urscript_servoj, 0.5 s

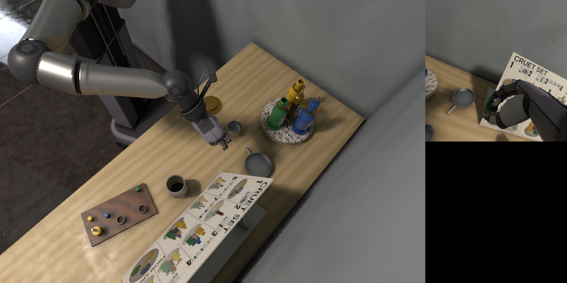R joints 133 78 37 104 61 48 -93, 538 -363 199, 24 26 -94, 74 -67 0, 18, tips 13 24 104, 20 54 105, 5 55 105, -8 36 47. Torso joints 832. Base. Camera 614 -680 873, -13 40 -91, 95 32 0
servoj([2.3242, 1.3665, 0.6439, 1.8194, 1.0681, 0.8422, -1.6246])
rq_move(197)
set_thumb([0.013, 0.024, 0.104])
set_index([0.020, 0.054, 0.105])
set_middle([0.005, 0.055, 0.105])
set_ring([-0.008, 0.036, 0.047])
set_torso([0.832])
set_base([0.000, 0.000, 0.0000])

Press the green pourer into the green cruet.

servoj([2.1301, 0.9070, 0.7539, 1.5445, 1.4367, 0.6246, -1.8273])
rq_move(242)
set_thumb([0.015, 0.041, 0.099])
set_index([0.019, 0.046, 0.102])
set_middle([0.005, 0.046, 0.102])
set_base([0.000, 0.000, 0.0001])
